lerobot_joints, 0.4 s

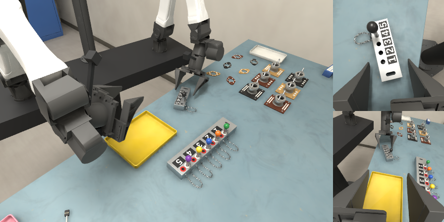R joints 7 39 79 76 26 71, 427 -84 201, -21 88 -43, 96 26 6, 75. L joints -8 9 147 13 59 110, 342 215 29, 23 -49 -84, -90 -43 0, 75. Camera 835 -305 565, -56 48 -68, 62 78 4
{"right_j1.pos": 6.8, "right_j2.pos": 38.7, "right_j3.pos": 78.6, "right_j4.pos": 76.4, "right_j5.pos": 26.4, "right_j6.pos": 71.2, "right_grip.pos": 100, "left_j1.pos": -8.1, "left_j2.pos": 9.2, "left_j3.pos": 147.1, "left_j4.pos": 13.0, "left_j5.pos": 58.6, "left_j6.pos": 110.2, "left_grip.pos": 100}

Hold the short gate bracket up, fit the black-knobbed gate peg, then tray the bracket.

{"right_j1.pos": 6.8, "right_j2.pos": 38.7, "right_j3.pos": 78.6, "right_j4.pos": 76.4, "right_j5.pos": 26.4, "right_j6.pos": 71.2, "right_grip.pos": 100, "left_j1.pos": -8.1, "left_j2.pos": 11.6, "left_j3.pos": 147.7, "left_j4.pos": 10.1, "left_j5.pos": 58.6, "left_j6.pos": 110.4, "left_grip.pos": 100}
